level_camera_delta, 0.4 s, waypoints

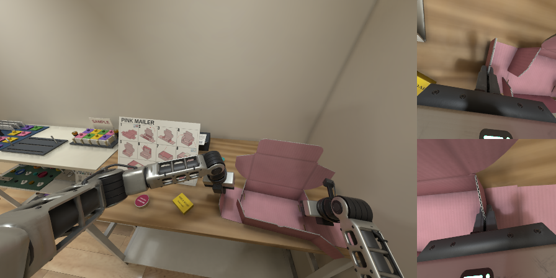R 385 545 292, 5 88 47, 99 0 -11, 2. L 60 512 356, 21 96 19, 96 -17 -24, 2. Base. Camera 573, 0 57 82, 100 0 0

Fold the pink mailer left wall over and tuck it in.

R498507498497499501498 L508475499500500502498 B500500500
